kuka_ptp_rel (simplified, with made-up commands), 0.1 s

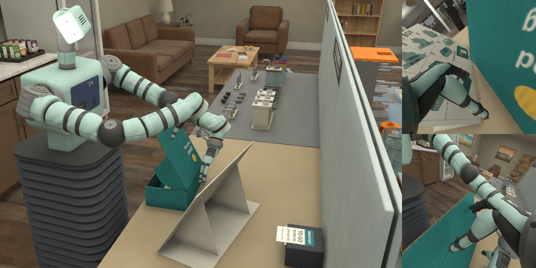R joints 79 22 -49 61 150 -112 1, 456 29 274, -47 -3 -88, -16 99 5, 81, tips 13 -10 103, 18 89 104, 3 89 106. L joints 66 17 -41 42 113 -89 -32, 565 36 95, -17 -2 -98, -12 99 0, 81, tips 12 11 103, 18 -87 105, 3 -89 105. Torso joints 281. Base. Camera 985 -1224 878, -29 86 -41, 95 32 -1

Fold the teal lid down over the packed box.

R: PTP_REL {A1 -2.88, A2 1.37, A3 0.22, A4 6.20, A5 -4.16, A6 3.67, A7 0.47}
L: PTP_REL {A1 -1.20, A2 0.45, A3 -0.25, A4 1.92, A5 -0.58, A6 0.60, A7 0.55}
